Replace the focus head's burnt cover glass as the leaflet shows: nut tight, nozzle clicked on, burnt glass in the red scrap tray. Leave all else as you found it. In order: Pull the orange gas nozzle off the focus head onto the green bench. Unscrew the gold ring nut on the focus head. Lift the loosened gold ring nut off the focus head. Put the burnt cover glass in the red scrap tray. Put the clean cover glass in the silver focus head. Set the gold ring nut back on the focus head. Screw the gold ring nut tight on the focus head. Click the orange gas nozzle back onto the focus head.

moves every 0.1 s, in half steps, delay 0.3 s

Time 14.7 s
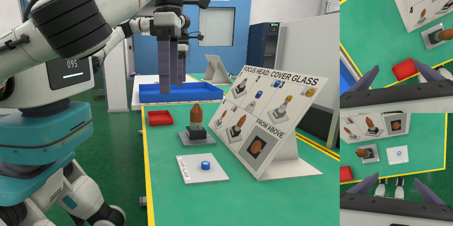C517 R501527392500600500486500401128e469492332 L514542502500600500486500401128e445477533

hold
B505500506
B516500521
L502502502 B530501538
R504502503 B537502548
R504502503 B535502546
B525501532
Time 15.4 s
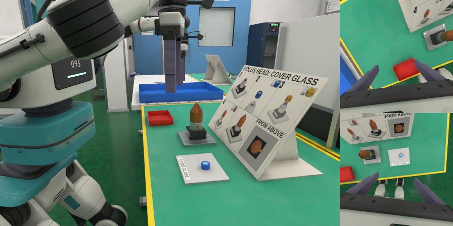C517 R506526395501600500490500400128e474492334 L514541507500600500490500401128e445477533

B510500513
R496498497 L499498496
hold
hold
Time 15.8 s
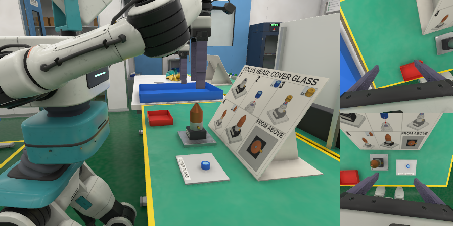C517 R522527408500600500502500400128e498492344 L516542520500600500502500400128e443477538

hold
hold
R500500502500500500460
R500506510500506500460
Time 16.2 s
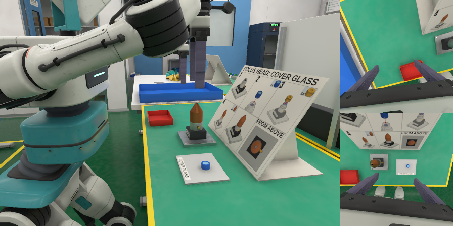C517 R521527408500600500502500400128e498492344 L516542519500600500501500400128e443477538

R502514523500512500460e498492512
R506524539500522500460e494480521
R507532554500530500470e494474536
R508538560500534500500e493474541
R510538562502534498500e495484544
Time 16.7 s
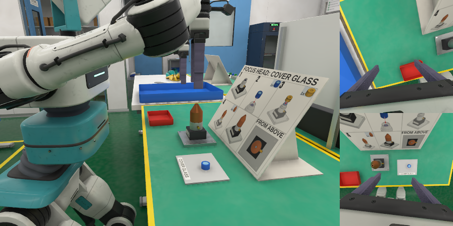C517 R521528410500600500497500400100e498491346 L516542519500600500501500400128e443477538

R510538562502534498500
R510538562500534500500
R508538562500534500500
R507536558502532498500
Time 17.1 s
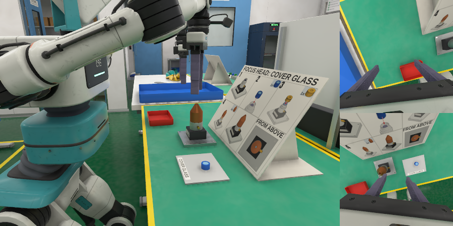C517 R523536423500600500473500404070e496486355 L516542519500600500501500400128e443477538

R507528544502524498500
R506518527502516498500
R502508512
R501502504500502500500
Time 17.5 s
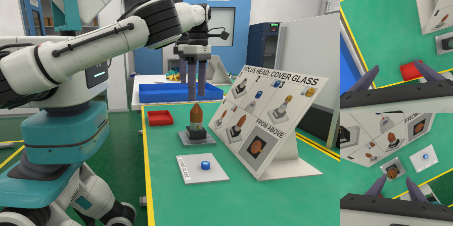C517 R524544437500600500449499414070e496490368 L516542519500600500501500400128e443477538

hold
hold
hold
hold
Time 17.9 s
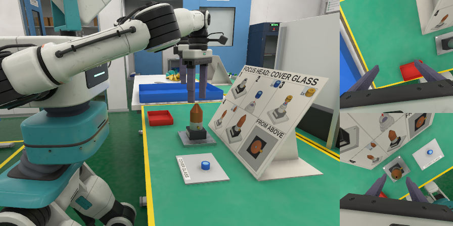C517 R525547440500600500442500418070e496491372 L516542519500600500501500400128e443477538

hold
R500508500
R498520500
R498538500
R498552498
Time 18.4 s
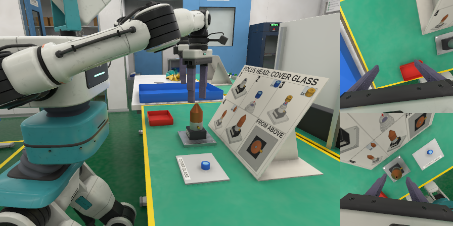C517 R525547440500600500442500418070e496491372 L516542519500600500501500400128e443477538

R500560498
R500558498
R500542500
R500524500500500498462
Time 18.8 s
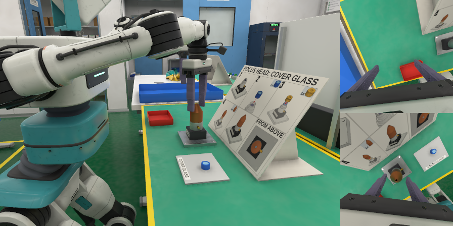C517 R525556440500600500442500418070e497495371 L516542519500600500501500400128e443477538

R500512500
hold
hold
hold
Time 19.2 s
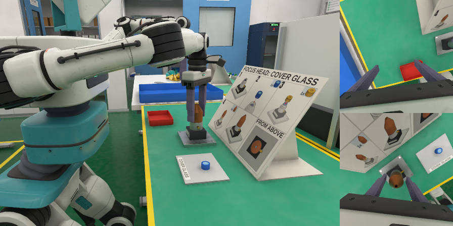C517 R525564440501600500442500418070e499499369 L516542519500600500501500400128e443477538

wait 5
R498498500
hold
hold
R498492500
R498486500
R498476500
R498468500
R498456500
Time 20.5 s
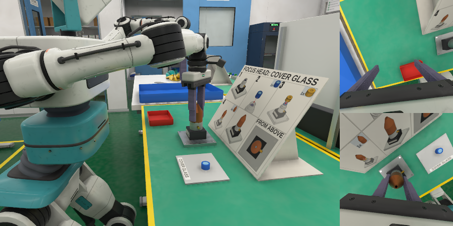C517 R525565440501600500442500418046e499499369 L516542519500600500501500400128e443477538

R498456500
R500464500
R500476500
R500486500
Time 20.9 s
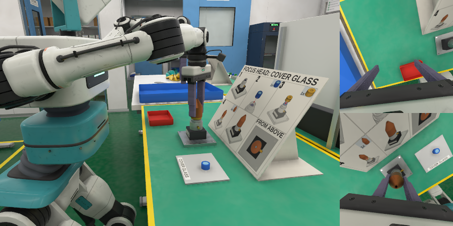C517 R525559440501600500442500418046e498497370 L516542519500600500501500400128e443477538

hold
hold
hold
hold
